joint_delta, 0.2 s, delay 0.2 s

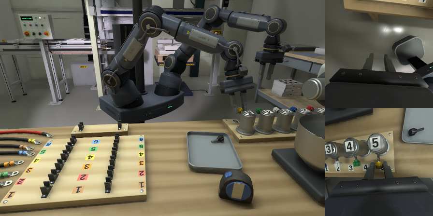R joints -30 52 3 68 -37 58 83, 600 37 928, 35 -3 -94, -55 -81 -18, 25. L joints 0 32 -9 64 -15 82 -40, 550 330 996, 0 0 -100, -56 -83 0, 31. Torso joints 445. Camera 914 -628 1231, -69 59 -41, 65 76 1

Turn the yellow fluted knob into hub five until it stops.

R546599554277596725364500
